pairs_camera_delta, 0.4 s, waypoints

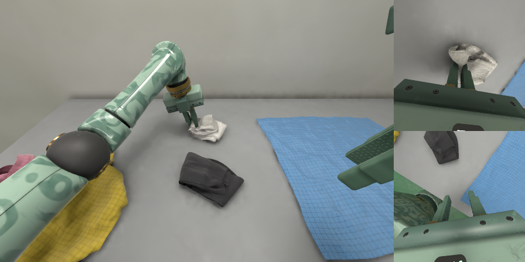R 199 43 198, -20 62 76, 71 -44 55, 40. L -12 -25 537, 28 74 62, 96 -21 -19, 7. Base. Head 0 40. Camera 499, 0 -76 -64

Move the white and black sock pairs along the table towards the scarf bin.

R: position x=+0 y=+0 z=+0 | L: position x=+9 y=-27 z=-24 rotation rx=-0.5 ry=-0.4 rz=-0.3 grip=-7 | base forward=+0 left=+0 turn_left=+0.0
